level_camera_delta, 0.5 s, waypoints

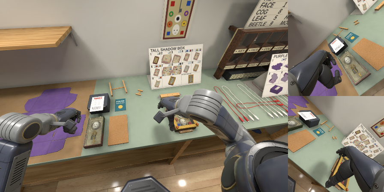R 95 423 267, 0 100 0, -31 0 95, 96, tips 15 -12 123, 21 105 124, 4 106 125, -13 107 122, -28 104 102. L -309 474 250, 0 100 0, 2 0 -100, 9, tips 18 -30 107, 18 -64 108, 7 -44 74, -10 -40 66, -22 -39 59. Base. Camera 618, 0 73 68, 100 0 0

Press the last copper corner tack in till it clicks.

done
